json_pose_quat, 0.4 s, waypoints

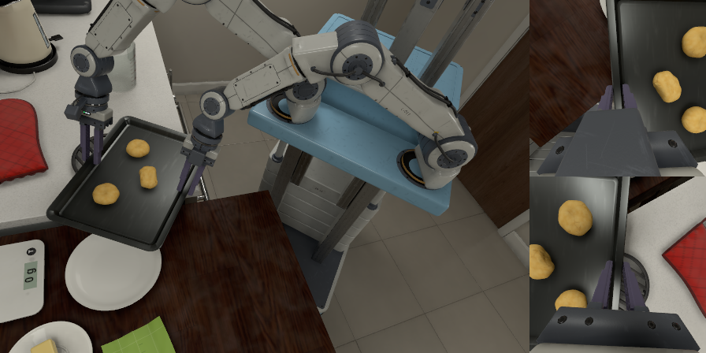R 617 -560 75, 34 7 -94, 20 -98 0, 19. L 566 -318 71, 37 -7 -93, 21 -96 16, 18. Camera 1000 -50 787, -63 -12 -77, -42 89 20
{"right": {"position": [0.617, -0.560, 0.075], "rotation": [0.019, -0.980, -0.098, -0.175], "gripper": 0.019}, "left": {"position": [0.566, -0.318, 0.071], "rotation": [0.060, 0.974, 0.120, 0.180], "gripper": 0.018}}

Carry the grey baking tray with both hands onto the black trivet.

{"right": {"position": [0.579, -0.645, 0.068], "rotation": [0.006, -0.984, -0.028, -0.175], "gripper": 0.000}, "left": {"position": [0.565, -0.405, 0.067], "rotation": [0.081, 0.980, 0.042, 0.176], "gripper": 0.000}}
